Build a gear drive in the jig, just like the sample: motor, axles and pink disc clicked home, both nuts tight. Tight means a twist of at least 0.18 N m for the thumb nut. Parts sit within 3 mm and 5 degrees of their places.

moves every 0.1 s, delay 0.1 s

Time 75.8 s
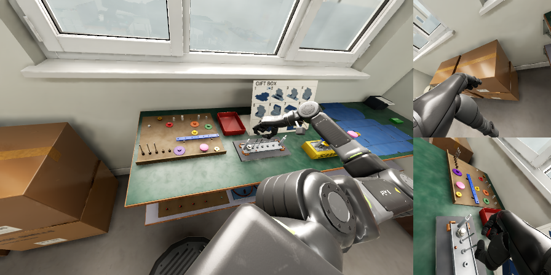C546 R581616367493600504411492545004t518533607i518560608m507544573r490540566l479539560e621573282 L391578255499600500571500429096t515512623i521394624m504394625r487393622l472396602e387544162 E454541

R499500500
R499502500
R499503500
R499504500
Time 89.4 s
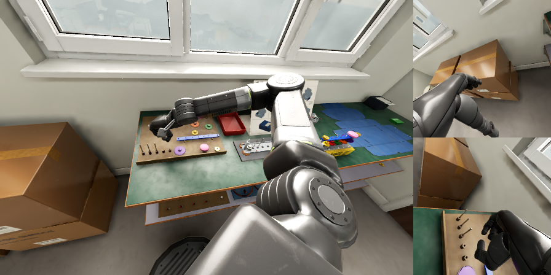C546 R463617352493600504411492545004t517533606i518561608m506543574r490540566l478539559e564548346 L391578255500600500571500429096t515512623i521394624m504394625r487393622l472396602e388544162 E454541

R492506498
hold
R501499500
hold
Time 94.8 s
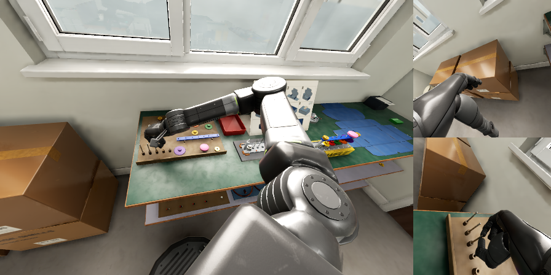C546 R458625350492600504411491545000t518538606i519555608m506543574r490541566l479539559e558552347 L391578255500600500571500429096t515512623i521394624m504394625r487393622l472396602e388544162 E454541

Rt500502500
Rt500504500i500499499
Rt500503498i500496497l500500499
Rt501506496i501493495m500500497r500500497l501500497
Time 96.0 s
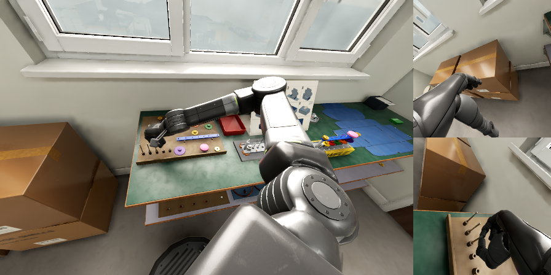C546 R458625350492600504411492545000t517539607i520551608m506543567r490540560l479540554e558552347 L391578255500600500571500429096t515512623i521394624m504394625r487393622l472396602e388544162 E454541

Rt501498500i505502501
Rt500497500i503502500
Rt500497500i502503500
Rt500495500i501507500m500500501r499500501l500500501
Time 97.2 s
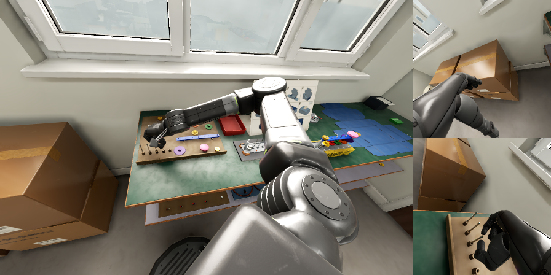C546 R458625350492600504411491545004t518533607i518561608m506543574r490540566l478539559e558552347 L391578255500600500571500429096t515512623i521394624m504394625r487393622l472396602e388544162 E454541

R500499498
R499499497
R499499497
hold
hold
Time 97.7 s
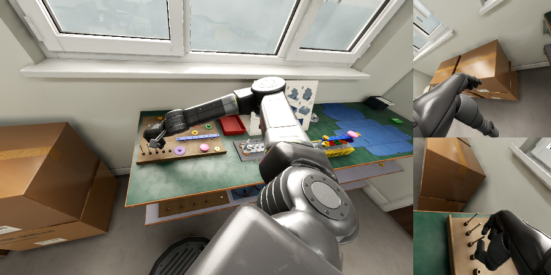C546 R458625349492600504411491545004t518533607i518561608m506543574r490540566l478539559e557552347 L391578255500600500571500429096t515512623i521394624m504394625r487393622l472396602e388544162 E454541

hold
Rt500505500i501495500
hold
Ri501495500
Ri500495500
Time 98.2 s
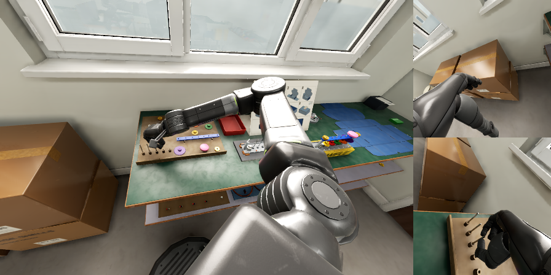C546 R458625349492600504411491545000t518537607i519557608m506543574r490540566l478539559e557552347 L391578255500600500571500429096t515512623i521394624m504394625r487393622l472396602e388544162 E454541

Ri500495500
Rt500499500i500498500
Rt500503497i501495497m500500499r500500499
Rt501509493i502491493m500500497r500500497l501501498
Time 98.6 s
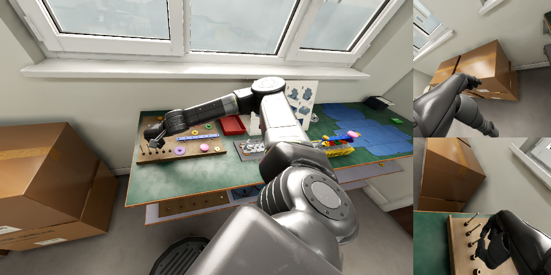C546 R458625349492600504411491545000t518537607i519553609m506543574r490540566l478539559e557552347 L391578255500600500571500429096t515512623i521394624m504394625r487393622l472396602e388544162 E454541

Rt502514490i503487490
Rt502513492m500500497r500500497l501501497
Rt502514492i503487491m500500497r500500497
Rm500500497l500500498
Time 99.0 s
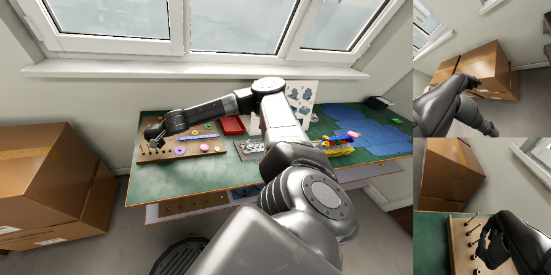C546 R458625349492600504411491545000t518538605i519552607m507543570r490540562l479540556e557552347 L391578255500600500571500429096t515512623i521394624m504394625r487393622l472396602e388544162 E454541

Rm500500497r500500497l500500498
Ri503487491m500500497l500500498
hold
R501496500m500500497r500501497l500501498
R501492499e500493500
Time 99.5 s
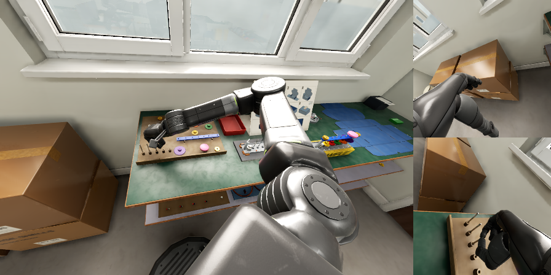C546 R458625349492600504411491545000t518538605i519552607m507543566r490540559l479540554e557552347 L391578255500600500571500429096t515512623i521394624m504394625r487393622l472396602e388544162 E454541

R500487499
R500482499m500501498r499501499l500501498
R509475501
R525470503
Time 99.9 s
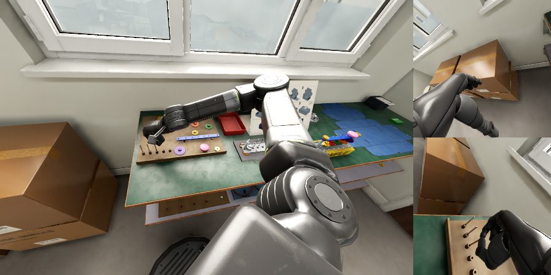C546 R458619349492600504411491545000t518538605i519552607m507544563r490541557l478541551e558549347 L391578255500600500571500429096t515512623i521394624m504394625r487393622l472396602e388544162 E454541

R541471506500499500500m500501500r500502499
R551480506
R556488507
R556491507499499499500
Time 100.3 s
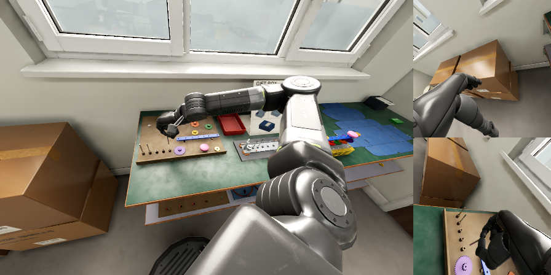C546 R472610351492600504411491544000t518538605i519552607m507545563r490543556l478542551e576547342 L391578255500600500571500429096t515512623i521394624m504394625r487393622l472396602e388544162 E454541

R557492508
R557492507500498500500
R557492507
R556491507e538522456
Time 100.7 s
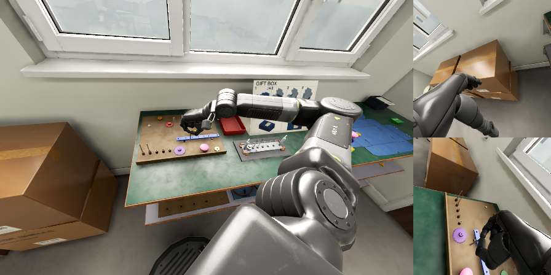C546 R499606355492600504410491543000t518538605i519552607m507545563r490543556l478542551e599554327 L391578255500600500571500429096t515512623i521394624m504394625r487393622l472396602e388544162 E454541

R556491508500499499500e532524457
R556492508500498499500
R557492508
R556492508499499499500
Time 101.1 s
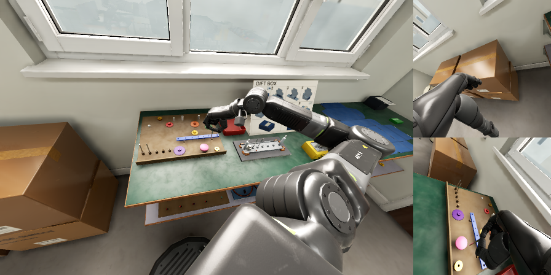C546 R520603358492600504409491541000t518538605i519552607m507545563r490543556l478542551e613563309 L391578255500600500571500429096t515512623i521394624m504394625r487393622l472396602e387544162 E454541

R556492508499499499500e512515468
R556492508500498499500e508514473
R556492508e506510477
R556492508500499499500e505508480
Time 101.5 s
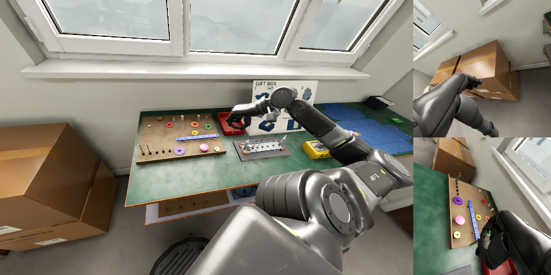C546 R546600361492600504408491539000t518538605i519552607m507545563r490543556l478542551e619570294 L391578255500600500571500429096t515512623i521394624m504394625r487393622l472396602e387544162 E454541

R556491508499499499500e503506486
R556491509499499499500
R555494509500499499500
R555499509500499499500
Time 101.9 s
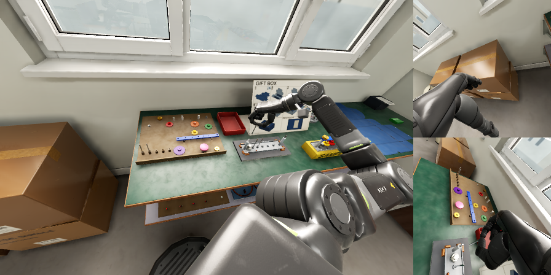C546 R570596364491600503408491538000t518538605i519552607m507545563r490543556l478542551e620572287 L391578255500600500571500429096t515512623i521394624m504394625r487393622l472396602e387544162 E454541

R550511507
R540527506499499499500
R526537504e498509498
R513538502500499499500e497512498
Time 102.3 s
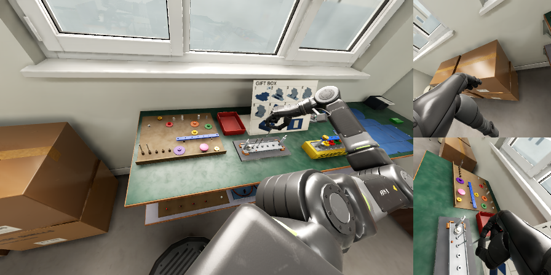C546 R590604367491600502407491536000t518538605i519552607m507545563r490543556l478542551e621572285 L391578255499600500571500429096t515512623i521394624m504394625r487393622l472396602e387544162 E454541

R504527501e497511498
R500515500e499505497
R499505500
hold
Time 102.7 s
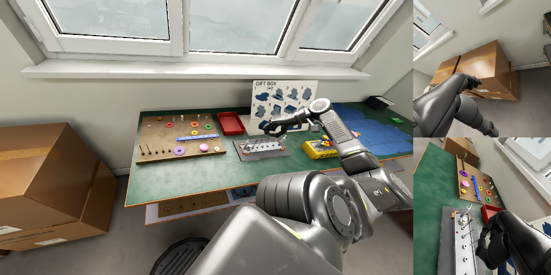C546 R592615367492600503407492536000t518538605i519552607m507545563r490543556l478542551e620576285 L391578255500600500571500429096t515512623i521394624m504394625r487393622l472396602e387544162 E454541

hold
hold
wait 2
R498499499
R497499499
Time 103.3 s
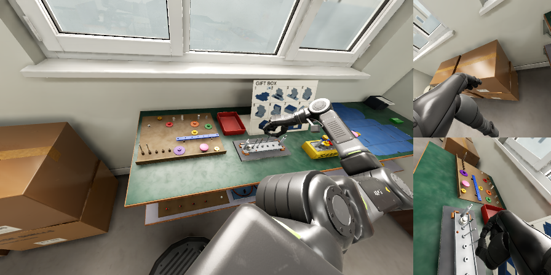C546 R592615367492600503407492536000t518538605i519552607m507545563r490543556l478542551e620576285 L391578255499600500571500429096t515512623i521394624m504394625r487393622l472396602e387544162 E454541

hold
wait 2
R499500500
R499502500
R499504500
